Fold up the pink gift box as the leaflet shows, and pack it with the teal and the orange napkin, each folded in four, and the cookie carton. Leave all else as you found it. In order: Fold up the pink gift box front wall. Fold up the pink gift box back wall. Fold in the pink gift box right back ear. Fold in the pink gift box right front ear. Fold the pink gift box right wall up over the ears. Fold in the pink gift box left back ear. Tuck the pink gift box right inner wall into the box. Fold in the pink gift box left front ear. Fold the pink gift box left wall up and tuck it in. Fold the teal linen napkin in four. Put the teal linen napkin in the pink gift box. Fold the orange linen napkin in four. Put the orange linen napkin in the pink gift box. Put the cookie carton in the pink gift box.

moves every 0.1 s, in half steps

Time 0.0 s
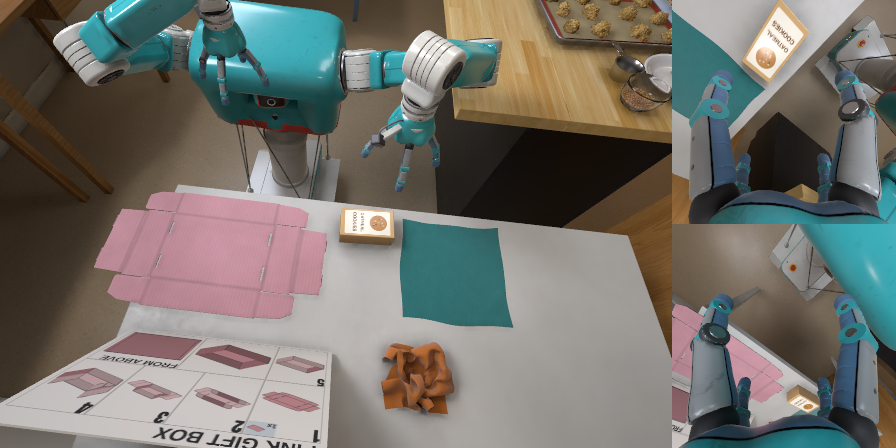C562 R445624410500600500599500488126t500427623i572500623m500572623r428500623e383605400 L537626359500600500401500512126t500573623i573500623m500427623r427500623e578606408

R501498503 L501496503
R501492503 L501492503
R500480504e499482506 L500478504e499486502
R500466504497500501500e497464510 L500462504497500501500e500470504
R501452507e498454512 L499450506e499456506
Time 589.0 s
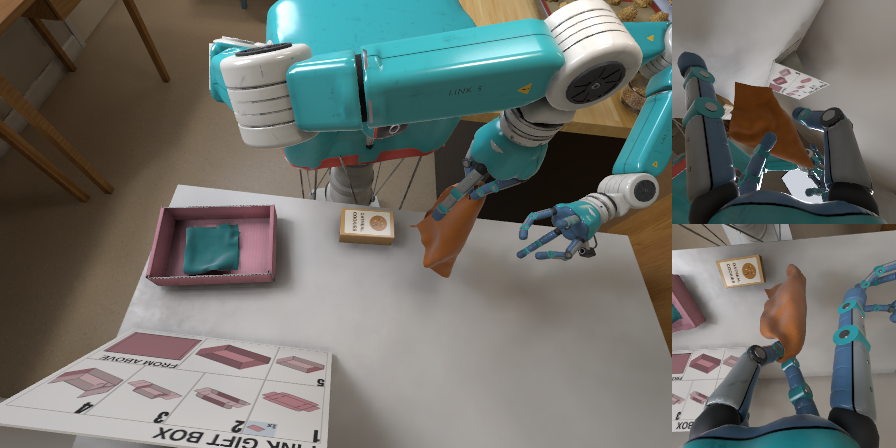C562 R554594318500600500558500419000t500495624i581500620m500504627r425500622e484558323 L601637316414526455546500411030t500522623i592500612m500478623r404500609e668587400

hold
hold
hold
hold
hold
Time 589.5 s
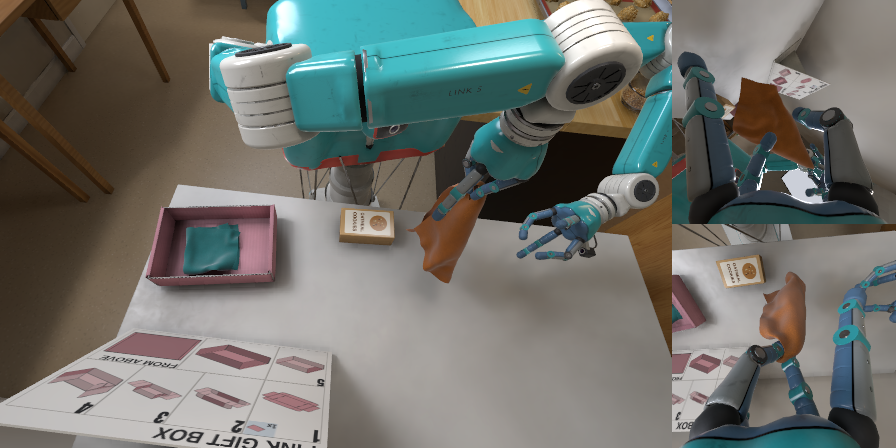C562 R554594318500600500558501419000t500495624i581500620m500504627r425500622e484558323 L601637316414526455546501411030t500522623i592500612m500478623r404500609e668587400

hold
hold
hold
hold
hold
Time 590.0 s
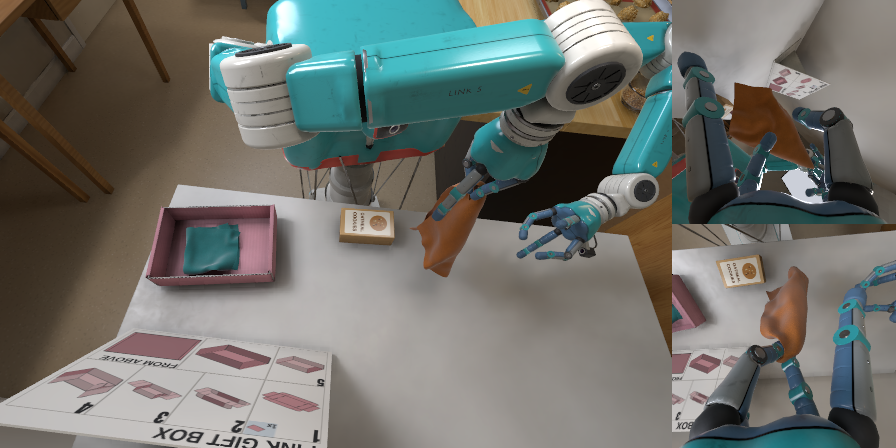C562 R554594318500600500558501419000t500495624i581500620m500504627r425500622e484558323 L601637316414526455546501411030t500522623i592500612m500478623r404500609e668587400

hold
hold
hold
hold
hold
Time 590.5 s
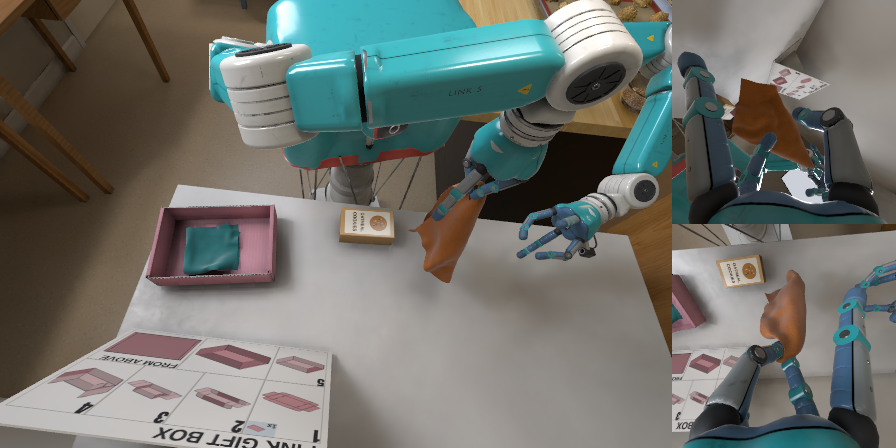C562 R554594318500600500558501419000t500495624i581500620m500504627r425500622e484558323 L601637316414526455546501411030t500522623i592500612m500478623r404500609e668587400

hold
hold
hold
hold
hold
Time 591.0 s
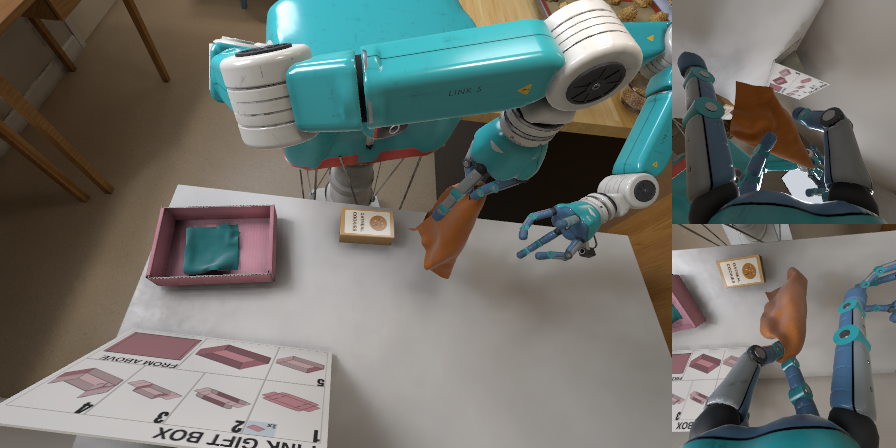C562 R554594318500600500558501419000t500495624i581500620m500504627r425500622e484558323 L601637316414526455546501411030t500522623i592500612m500478623r404500609e668587400

hold
hold
hold
hold
hold
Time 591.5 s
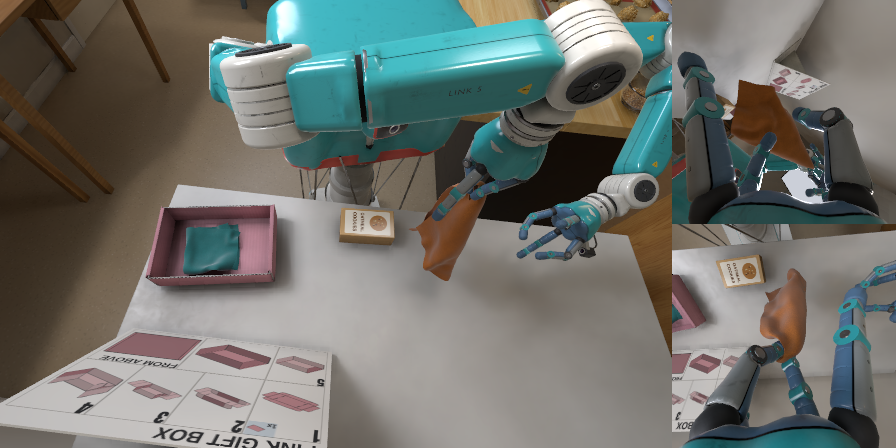C562 R554594318500600500558501419000t500495624i581500620m500504627r425500622e484558323 L601637316414526455546501411030t500522623i592500612m500478623r404500609e668587400

hold
hold
hold
hold
hold
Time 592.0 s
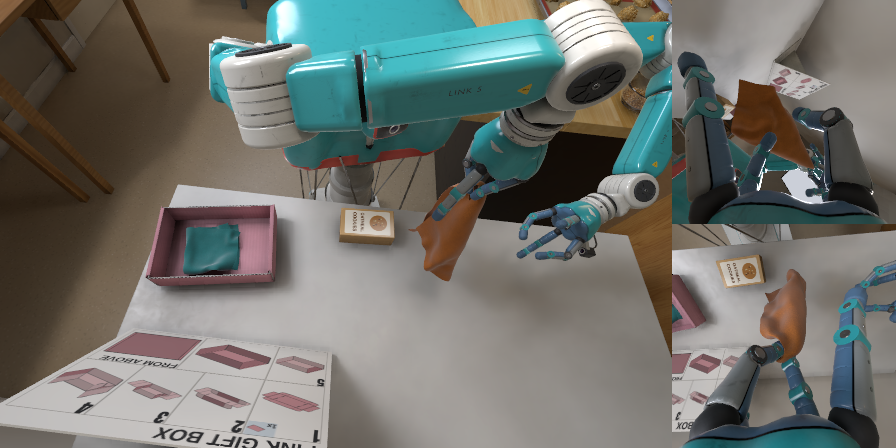C562 R554594318500600500558501419000t500495624i581500620m500504627r425500622e484558323 L601637316414526455546501411030t500522623i592500612m500478623r404500609e668587400

hold
hold
hold
hold
hold
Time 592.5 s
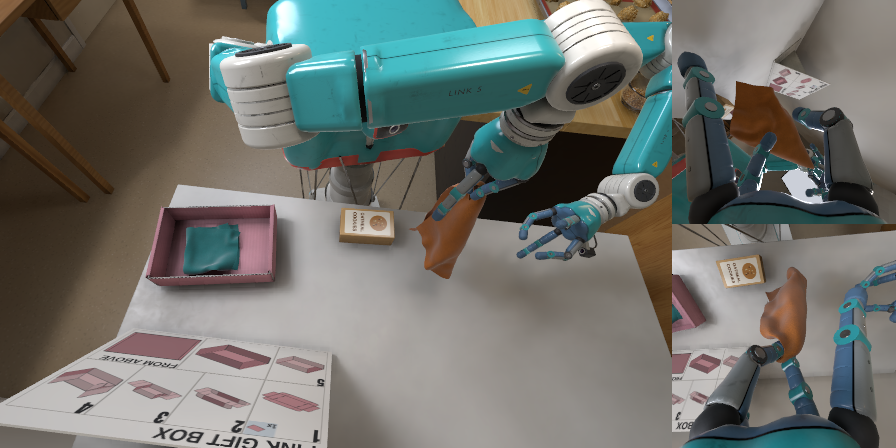C562 R554594318500600500558501419000t500495624i582500620m500504627r425500622e484558323 L601637316414526455546501411030t500522623i592500612m500478623r404500609e668587400

R500496500498506499500e498492504 L496496503t500498500m500501501
R498496499498514499500i503500498e495490504 L492498502499498502500t500497499i504500497m500503499
R498496499500518500500 L489498503496496503500t500493497i502500498m500509496r502500501
R497496496500518500500 L489498503496496503500t500499500i503500497m500501500r500500499
R497496496500520500500 L492498502499496502500t500501501i502500498
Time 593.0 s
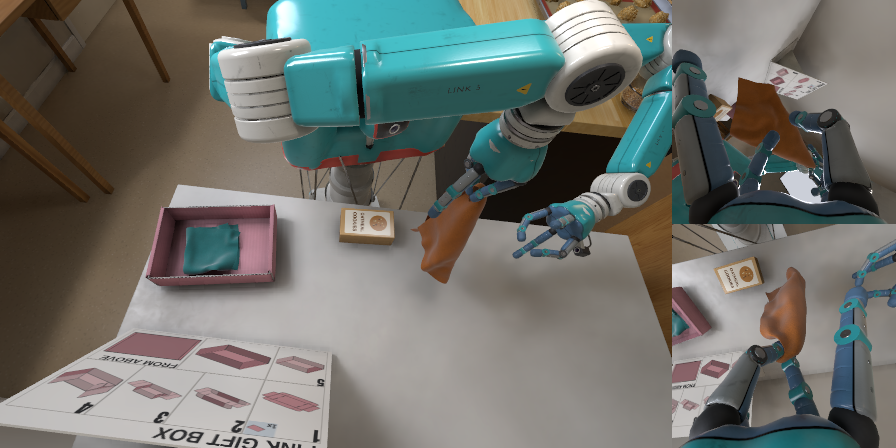C562 R553594317500600500547500412000t500495624i582500620m500504627r425500622e484557323 L599637316415524453549500413022t500518622i594500610m500483622r407500611e668588400

R497496496500522500500 L492498502499496502500r497500497
R497496496500524500500 L489498503498496504500
R497496496500524500500 L489498503
R496496495500526500500 L490498501497498501500
R496496495500528500500 L492498502497496501500
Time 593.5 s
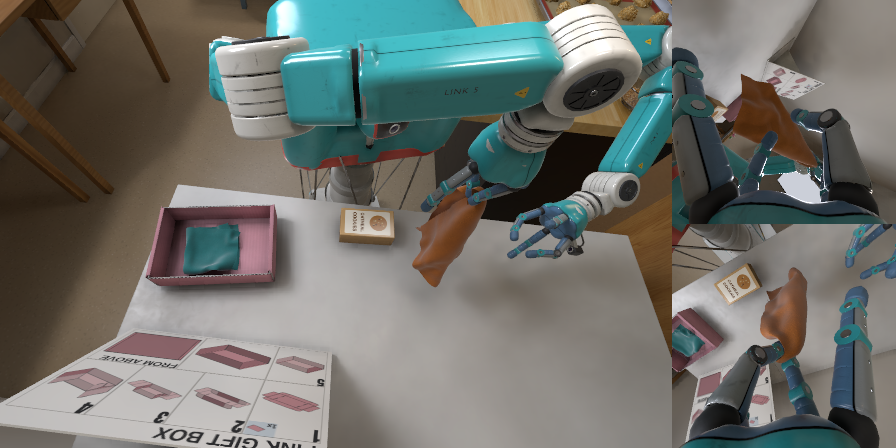C562 R553594316500600500525500403000t500495624i582500619m500504627r425500622e483556323 L597638316416522450551499414026t500519623i596500609m500480623r407500611e669589400

R496496495500528500500 L491498504498496504500
R496496495498530499500 L491498504498496504500
R497496494498532499500 L490500501499496502500
R498496495500532500500 L490498501499496502500
R497496494500532500500e497490505 L491498504498496504500
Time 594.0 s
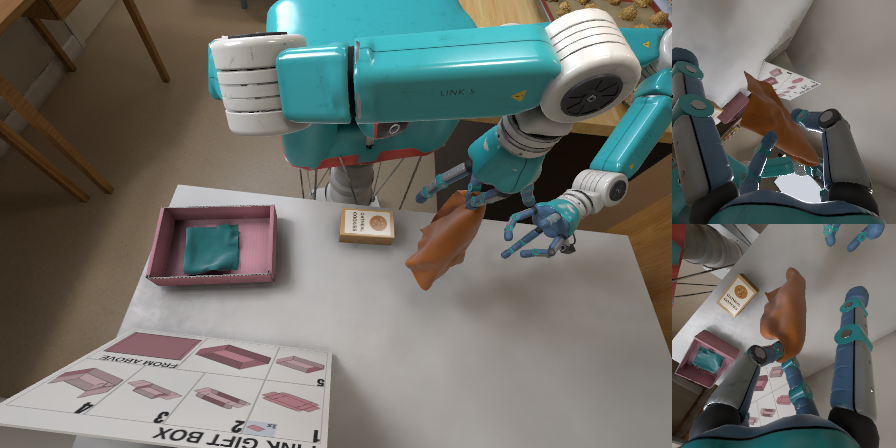C562 R552594314500600500496500400000t500495624i582500619m500504627r425500622e482556323 L594638316418519447554500416026t500519623i596500609m500480623r407500611e669591400

R496496495500532500500 L492498502
R496496495500534500500 L490498501497498501500
R495496493500536500500 L490498501496496503500
R495496493500536500500 L491498504
R496496495500534500500 L491498504499496502500
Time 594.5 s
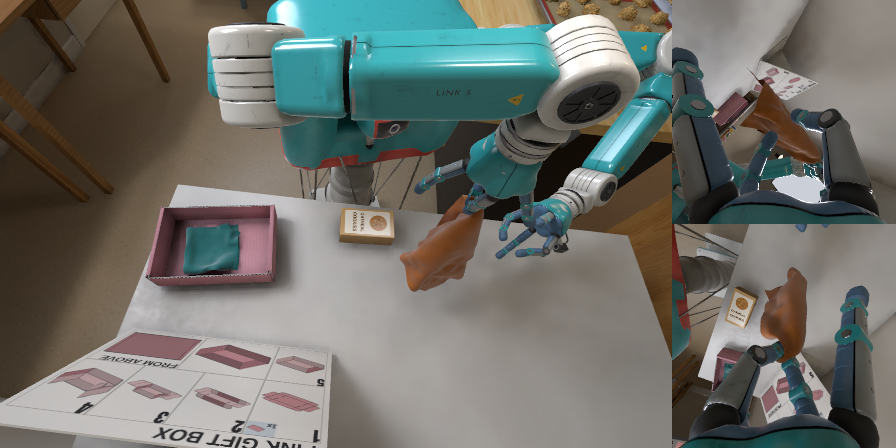C562 R551594312500600500464500407000t500496624i582500619m500504627r425500622e481554324 L592638317419516444557499418026t500519623i596500609m500480623r407500611e669593400

R497496494500534500500 L490498501499496502500
R497496494500536500500 L490498501498496504500
R495496493500538500500 L491498504
R495496493498536499500e496490507 L491498504497496501500
R495496493498536499500e496490507 L490498501496496503500
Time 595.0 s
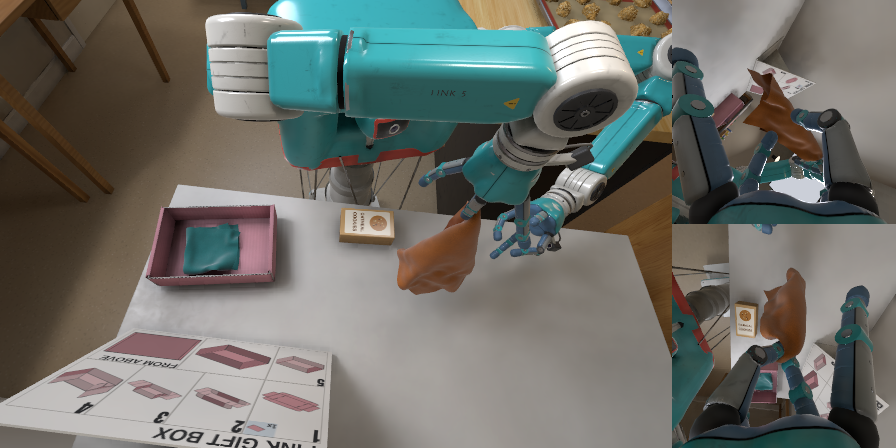C562 R550594310500600500438500422000t500496624i583500619m500504627r425500622e481553325 L590639317420514441559499420026t500519623i596500609m500480623r407500611e670596400

R497496494500536500500e497492505 L490500501498496504500
R497496494500536500500 L492498502
R497498494500536500500 L491498504499496502500
R496496495500534500500 L489498503498496504500
R495496493500534500500 L490498501
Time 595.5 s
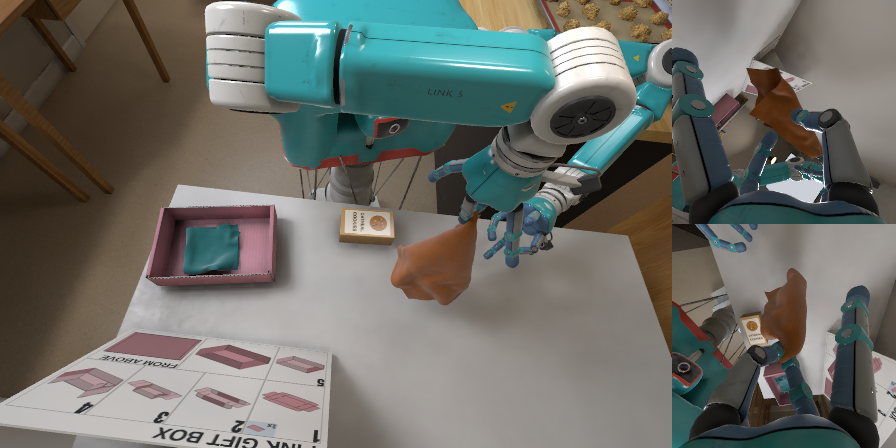C562 R549594307500600500414500449000t500496624i583500619m500504627r425500622e480551326 L587639317422511438562500422026t500519623i596500609m500480623r407500611e670600400

R495496493500532500500 L492498502497496501500
R496496495500532500500 L492498502497496501500
R497496496500532500500 L491500504498496504500
R496496495500530500500 L490498501498496504500
R496496495500528500500 L490498501
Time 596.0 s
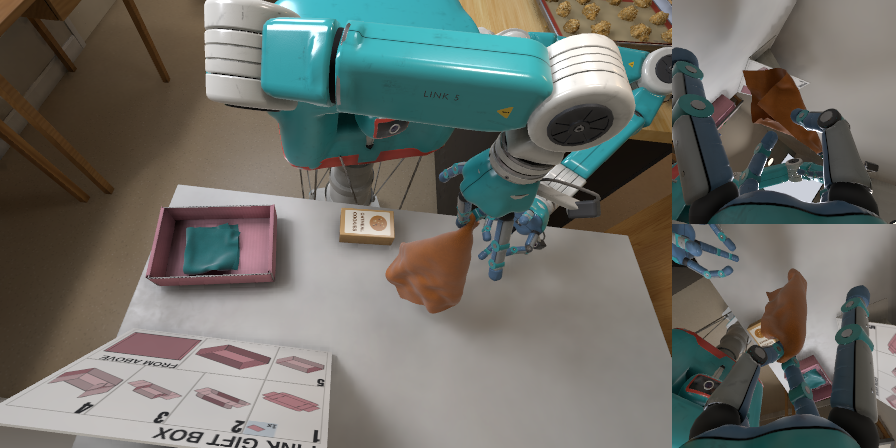C562 R548594305500600500403500476000t500496624i583500619m500504627r425500622e480550326 L585640317424508436565500424026t500519623i596500609m500480623r407500611e670604401

R496496495500528500500 L489498503499496502500
R497496496500526500500 L491498504498496504500e500514500
R497496496500524500500 L492498502496496503500e501510498
R497496496498524499500e501492507 L490498501e499514497
R497496496498522499500 L492500502499496502500
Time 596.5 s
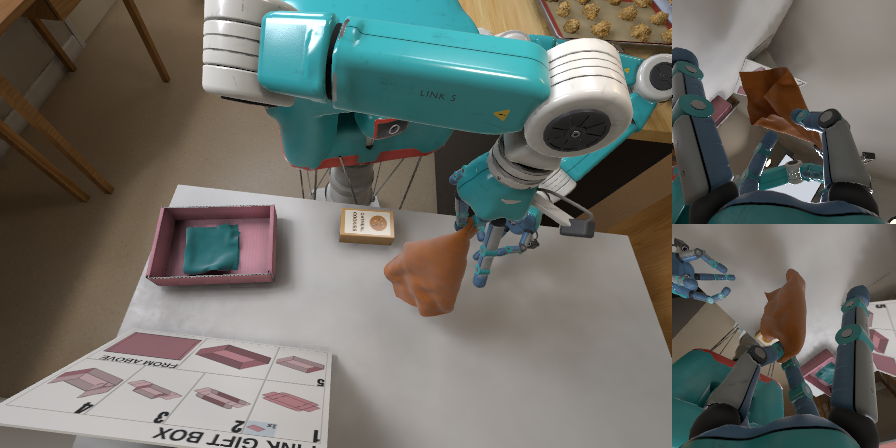C562 R547594304500600500400500498000t500496624i583500619m500504627r425500622e480549327 L582640318426506433567500425026t500519623i596500609m500480623r407500611e670608400

R497496496500520500500 L496498503
R497496496500520500500 L496496503
R497498496500518500500e502492508
R496496498500516500500
hold
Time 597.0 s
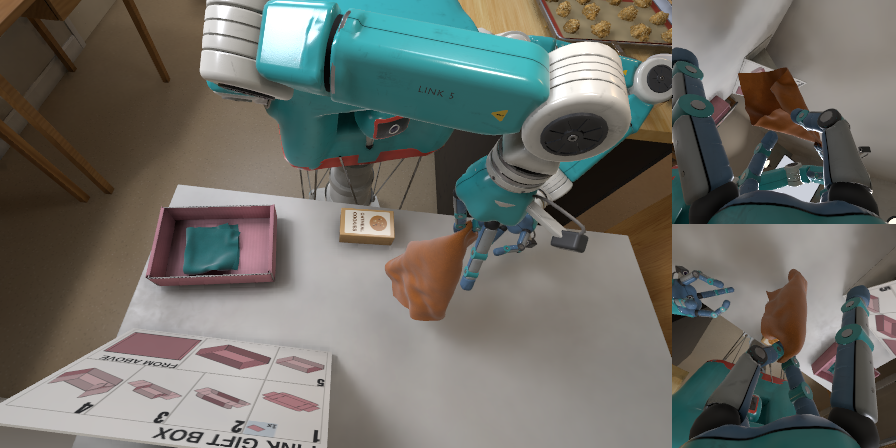C562 R547594303500600500401500516000t500496624i583500619m500504627r425500622e480548329 L582640318426505432568500426026t500519623i596500609m500480623r407500611e670610401

hold
hold
hold
hold
hold
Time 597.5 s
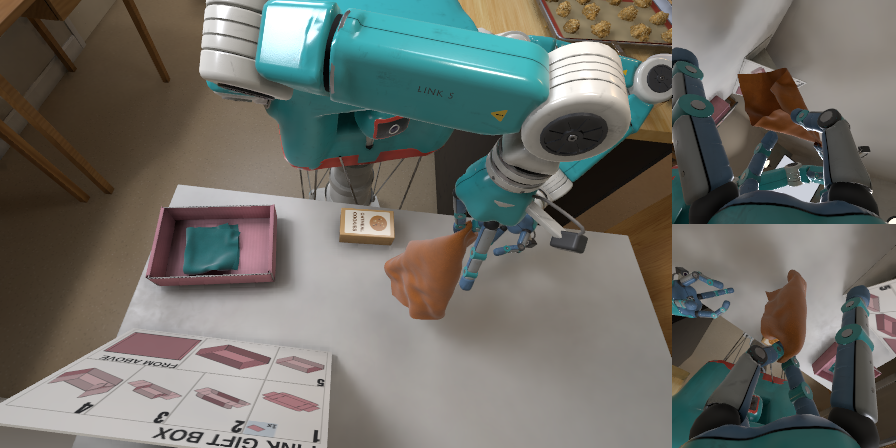C562 R546594303500600500401500516000t500496624i583500619m500504627r425500622e480548329 L582640318427505432568500426026t500519623i596500609m500480623r407500611e670610401

hold
R501498503
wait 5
R499496502
hold
L495498497
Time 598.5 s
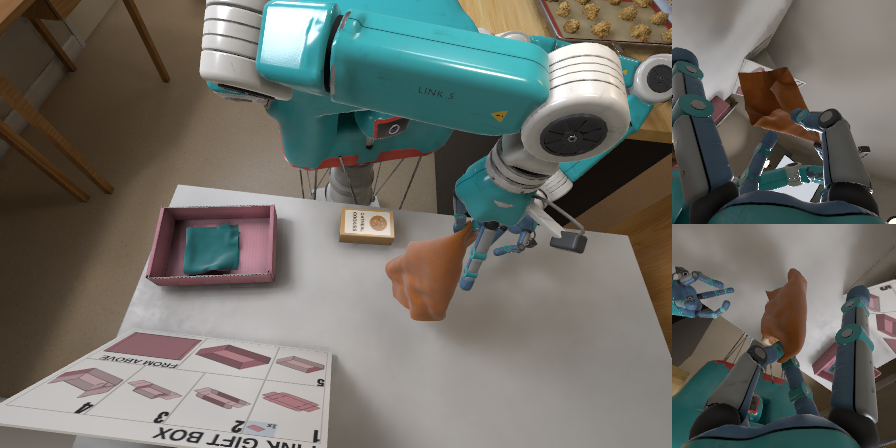C562 R547594303500600500401500516000t500496624i583500619m500504627r425500622e480548329 L582640318427505432568500426026t500519623i596500609m500480623r407500611e670610401

L487500491500502500500
L480502487500504500500
L478504486500504500500
L481504485
L481504485500502500500
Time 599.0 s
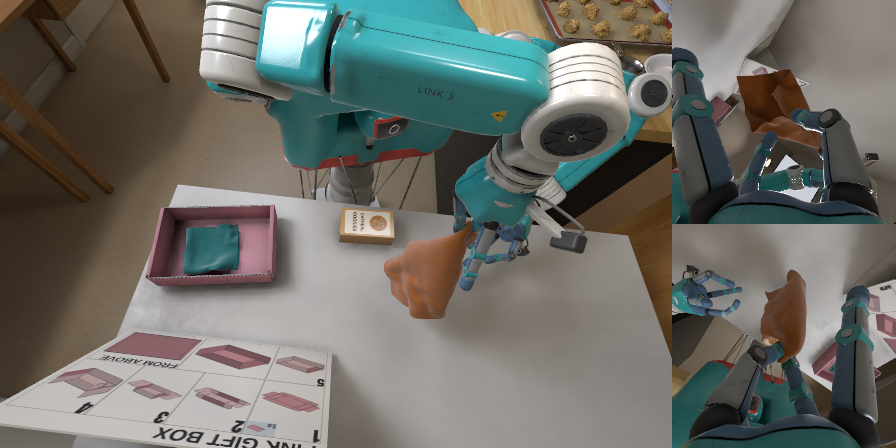C562 R547594303500600500401500516000t500496624i583500619m500504627r425500622e480548329 L576642314425505434566501425026t500519623i596500609m500480623r407500611e668615395

L478504486498504499500
L479504484498504499500
L481504485
L480504487500502500500
L480502487500504500500
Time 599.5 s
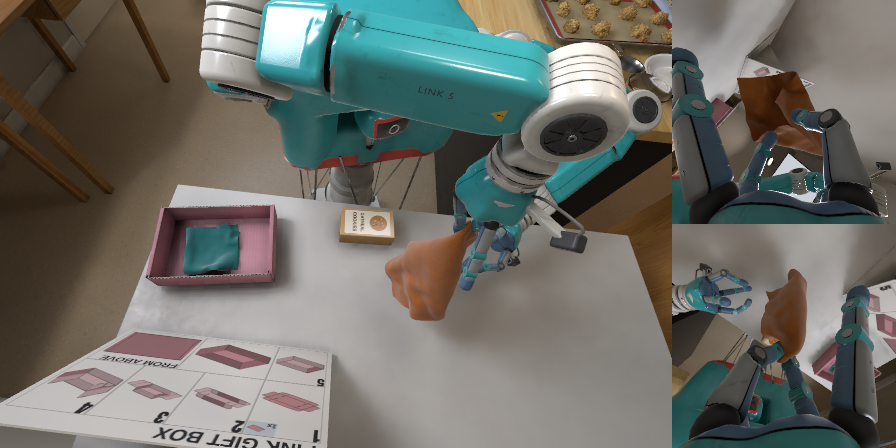C562 R547594303500600500401500516000t500496624i583500619m500504627r425500622e480548329 L571644310423505437563500423026t500519623i596500609m500480623r407500611e666621389

L481504485
L482502488500502500500
L482500491
L486498492
L488498493
